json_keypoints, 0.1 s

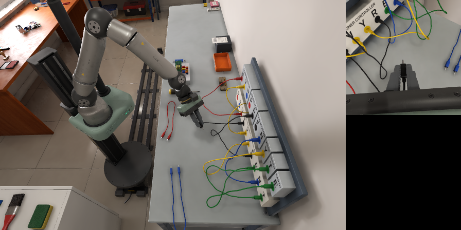R 584 170 989, 59 -21 -78, -33 -94 0, 11. Base. Camera 809 -284 1710, -39 48 -79, 84 53 -10
{"arm": {"points": [512.9, 195.0, 1082.9, 588.9, 185.0, 989.4, 578.8, 155.8, 989.4]}, "base": [0.0, 0.0, 0.000]}

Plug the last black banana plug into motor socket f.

{"arm": {"points": [530.4, 176.4, 1093.7, 610.6, 178.1, 1004.0, 608.5, 158.2, 1003.9]}}
